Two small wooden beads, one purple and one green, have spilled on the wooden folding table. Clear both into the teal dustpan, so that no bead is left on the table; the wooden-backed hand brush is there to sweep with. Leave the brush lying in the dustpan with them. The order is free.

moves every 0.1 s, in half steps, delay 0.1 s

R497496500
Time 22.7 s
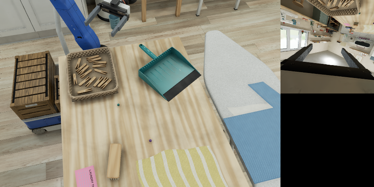C555 R451679463455506411589507456128

R499498489499502492500
R501502472499506480495
R505506449498512466500
R508510430496516454491
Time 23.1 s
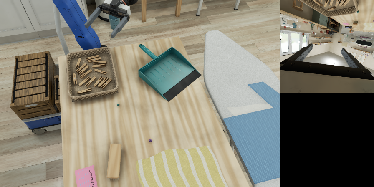C555 R452680458453510412588499453127

R512512414494518444500
R514514406492518434496
R515518401489520431500
R516520400487520430496
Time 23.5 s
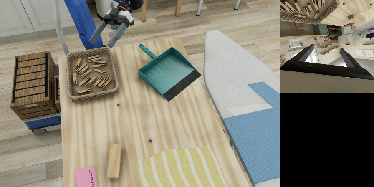C555 R454683440450527418572461443115

R518522398487522430500
R516522400486522429496
R519524400484522430500
R518524401483524432496
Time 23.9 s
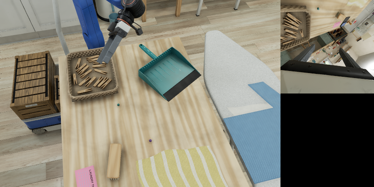C555 R458689418454544423533427440107

R519528402484526430500
R519530402484526430497
R519532402484526430500
R521532401484526430496
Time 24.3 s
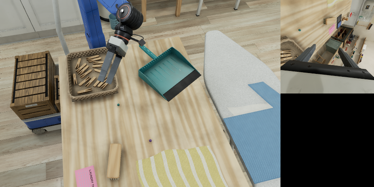C555 R462696397465556425482417447100

R519532402486528431500
R519534402487528433496
R518538404489530434500
R519538405489530434497
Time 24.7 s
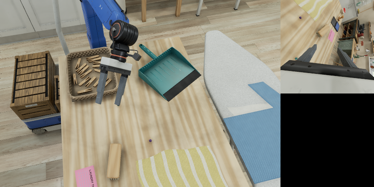C555 R466704376478563425434434464092

R519540405489530434500
R518540407492530434497
R516536415495528439500
R515532425494526447500
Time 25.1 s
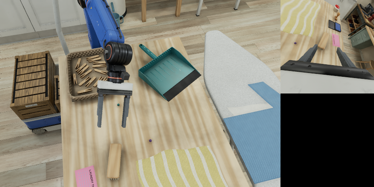C555 R471714356491565425405472487086

R511524443495520461500
R505516461497512473500
R502506480498506485500
R502500491498504490500
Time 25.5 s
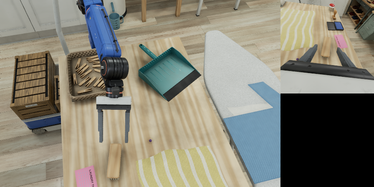C555 R473720344498565424400497500086

R500498497
hold
hold
hold
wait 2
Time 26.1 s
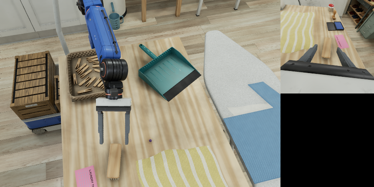C555 R473720344499564423400500502086

R497492503
hold
hold
hold
R497510492
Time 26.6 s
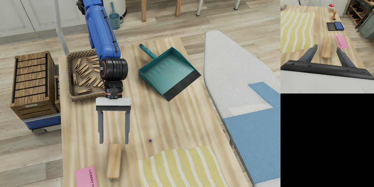C555 R473720344499564423400500501086

R496526483
R498542475
R497544473
R497542476
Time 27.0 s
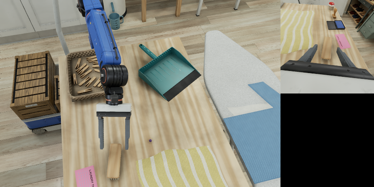C555 R473727340499564423400500501086

R496534483
R496526489
R497522492
R497512495
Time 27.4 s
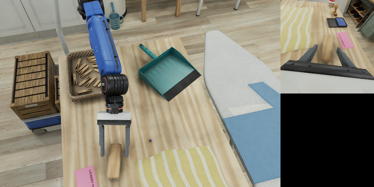C555 R473734336499564423400500501086

R498502499
hold
R499496502500500500460
R499496502500500500460
R499496502500500500460
hold
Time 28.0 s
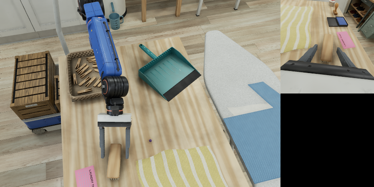C555 R473736335499564423400500501086

hold
R496494502500500500467
hold
hold
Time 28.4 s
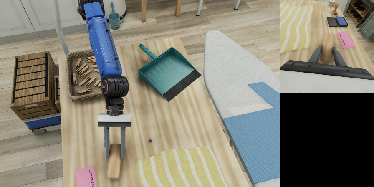C555 R473736335499564424400500501048

R499496502
hold
hold
hold
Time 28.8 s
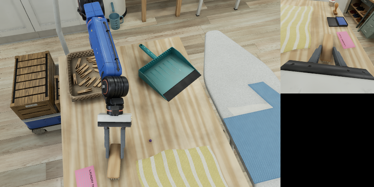C555 R473736335499564423400499501047

R497476503
R496458510498498499500
R490460539498494499500
R483476571500488500500
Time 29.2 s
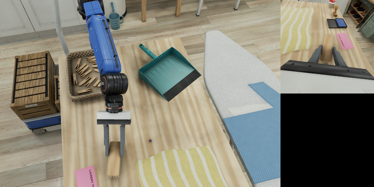C555 R473731337500564423400500500047

R478486595500484500500
R477492605500484500500
R477496608500484500500
R477498608503484500500
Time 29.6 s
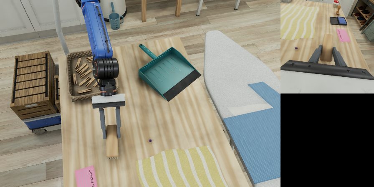C555 R469729357508564423401500489047

R476498606503484500500
R476496606500482500500
R477496605500484500500
R478498598502486501500
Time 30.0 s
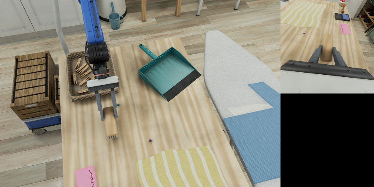C555 R464730379518563425403500477047

R484508576502488501500
R488518553501490498500
R492528527
R496528510
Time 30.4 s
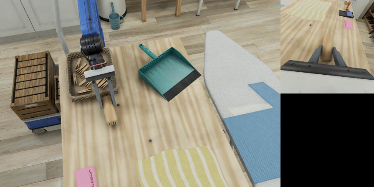C555 R461734394524564427405501469047

R499518502
hold
hold
R505498504502508501500
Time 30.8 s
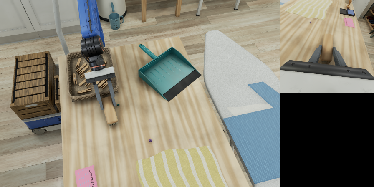C555 R461736394524564427405500469047

R514496505503516500500
R523496507501522498500
R529496507501526498500
R533496508501530498500
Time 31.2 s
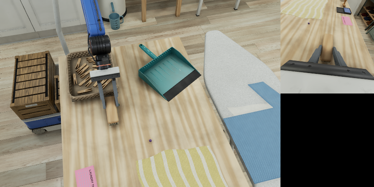C555 R465736395514564425402500481047

R537496506501532498500
R540498506501534498500
R541498504501538498500
R544498504501538498500
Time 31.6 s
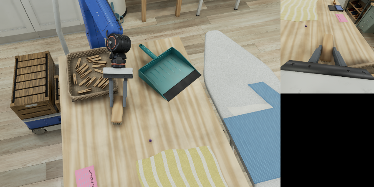C555 R473735396495564423400499506047

R547498501501538498500
R549498498501538498500
R551498494501538498500
R552498492501536498500
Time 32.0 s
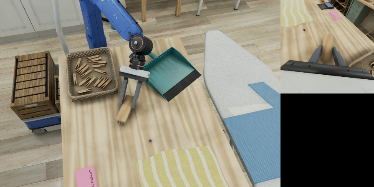C555 R484735395474564428406499534047

R552498490501534498500
R552498487501530498500
R551498484501528498500
R551498481501524498500
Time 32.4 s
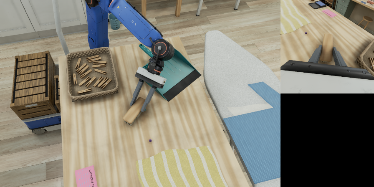C555 R495735393457564436417499555047

R551498478501522498500
R552498477500520497500
R554498475500520497500
R552498471500518497500
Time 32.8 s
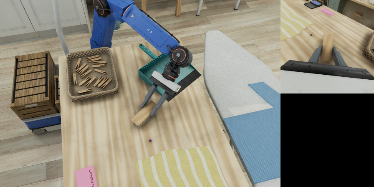C555 R506735388447564444427500569047

R551498470500514500500
R548496470500512500500
R546492469500510497500
R528478474500502500500
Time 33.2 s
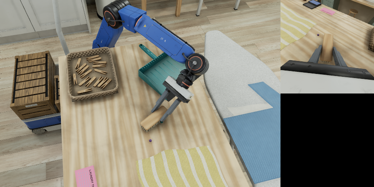C555 R517735382441564451435499576047

R503460484499490504500
R484458488499476507500
R475474486501468508500
R472490483502464510500
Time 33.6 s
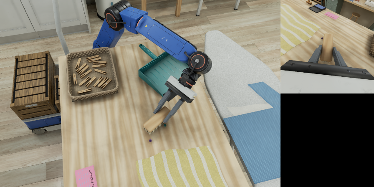C555 R518730378444563445428497570047

R471494482502462510500
R471494485502462510500
R472494486502464510500
R474492485502464510500
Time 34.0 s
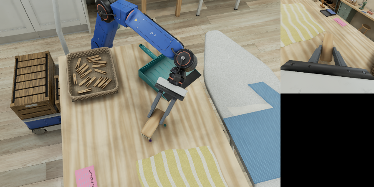C555 R513729374456560433413489548047

R472494483502462510500
R472494486502462510500
R474494487502462510500
R474494487502464510500
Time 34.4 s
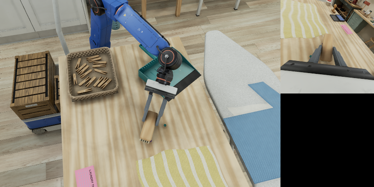C555 R507729370471559424404482522047

R474494487501464511500
R474494487501462511500
R474494487502462510500
R474494487504464511500
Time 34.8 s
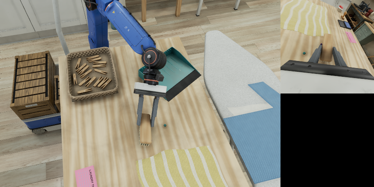C555 R502729367488558420404474495047

R475494489504464511500
R477498490502468510500
R478506491501472508500
R486516495500480506500
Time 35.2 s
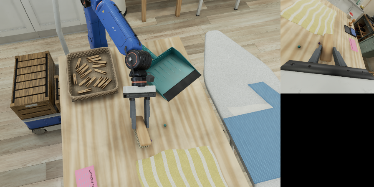C555 R498730365504560420410467471047

R491524498
R496522502
hold
hold
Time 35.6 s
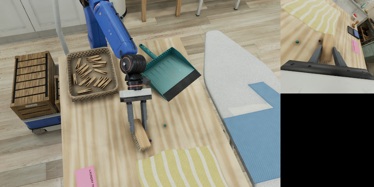C555 R496734364508561421413466465047

hold
R517496507498504499500
R539494513498508499500
R554494518500508500500
R558496519500508500500
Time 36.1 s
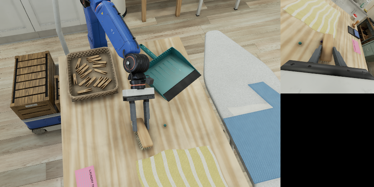C555 R500734366506560420412466468047

R561496522
R561496522
R562494523500494497500
R564494524498486499500
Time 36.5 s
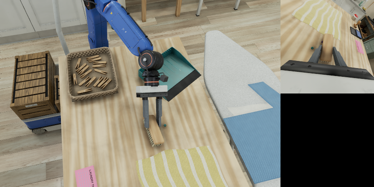C555 R513734370502560420411465471047

R561494527500476500500
R563496529500470500500
R563494529498466499500
R564494530498464499500
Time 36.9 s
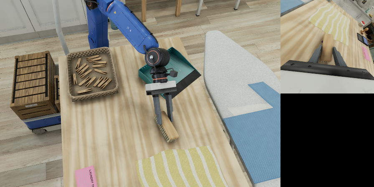C555 R529734375516560422417465456047

R563494531501462498500
R559494530500460500500
R551494529498460499500
R547494528498460499500
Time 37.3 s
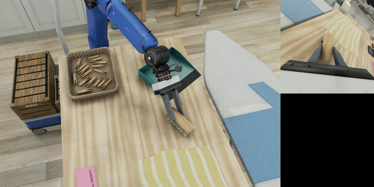C555 R541735381534561428430466437047

R540494527500460500500
R534494525500458500500
R529494525498458499500
R526494525498460499500
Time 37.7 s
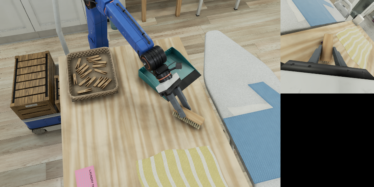C555 R550735386553561441451466420047

R522492527500460500500
R517494526501458498500
R513494525500458497500
R512494526498460499500
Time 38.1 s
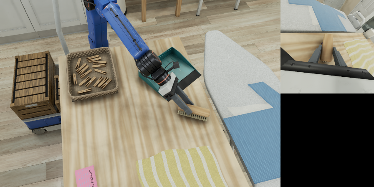C555 R555734392568561460477466409047

R507494528500460500500
R505496528500460500500
R502496528500460500500
R499496531500460500500
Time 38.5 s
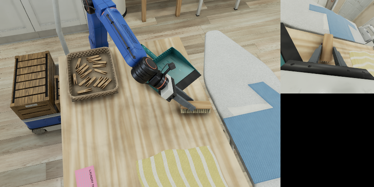C555 R557734397577560481504466406047

R495494533500458500500
R492496536500458500500
R488496540500460500500
R484496545500460500500
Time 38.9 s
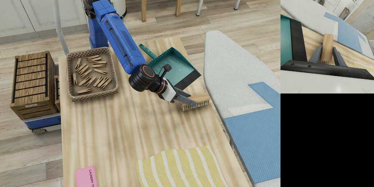C555 R557734404579561504531466411047

R475496553500460500500
R467496559500460500500
R457490564501464498500
R453486565506468500500
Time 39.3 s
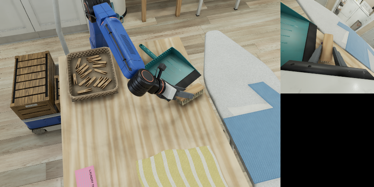C555 R553734414575561527555465424047

R453484563512476511500
R457490555518484522500
R459498552520490526500
R459508549520494526500
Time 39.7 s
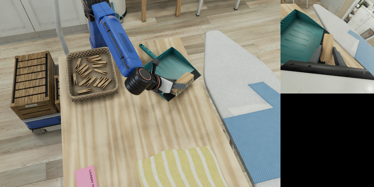C555 R544732427565562544569475433047

R459508549520496526500
R458504548520498523500
R458502548512500513500
R459500544507500504500
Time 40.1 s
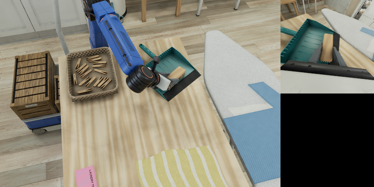C555 R535734438552565556574499433047

R471500530
R485500514
hold
R497498503
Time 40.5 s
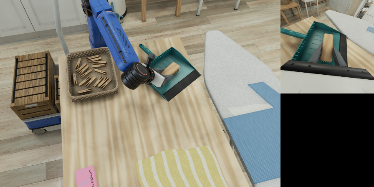C555 R530735443552564557574500433047

hold
hold
R499498502500500500528
hold
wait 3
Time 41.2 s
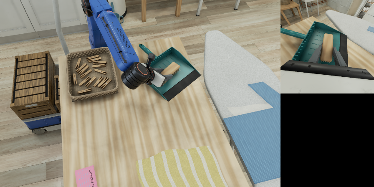C555 R530735443551564557574501433047

hold
R497492500
R496478499
R493460496
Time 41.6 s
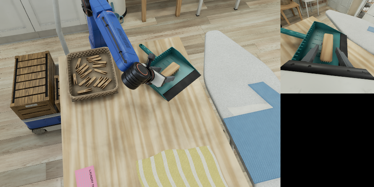C555 R530735443551564557574501433075

R490442494
R486428488
R477422480
R470424471
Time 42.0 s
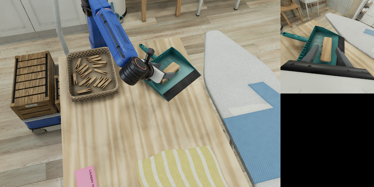C555 R528724442551564557574501433075

R465434467
R467444468
R473458476
R482472484
